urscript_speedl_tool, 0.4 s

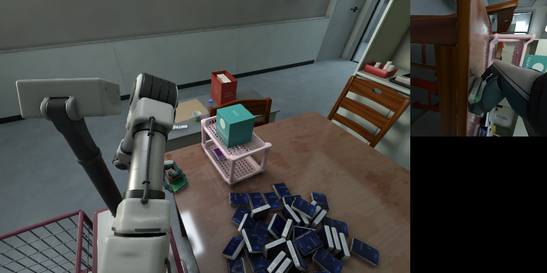R -123 687 503, 60 58 -54, 67 0 75, 41, tips 15 9 124, 15 86 126, 6 44 70, -10 41 62. Camera 1451, -1 65 76, 100 1 0

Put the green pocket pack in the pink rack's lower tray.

speedl(in_tool([-0.023, 0.015, -0.006, -0.10, 0.00, -0.07]), a=5)
rq_move(191)
set_thumb([0.000, 0.007, 0.000])
set_index([0.000, -0.005, 0.000])
set_middle([0.000, 0.000, -0.003])
set_ring([0.000, 0.000, 0.000])
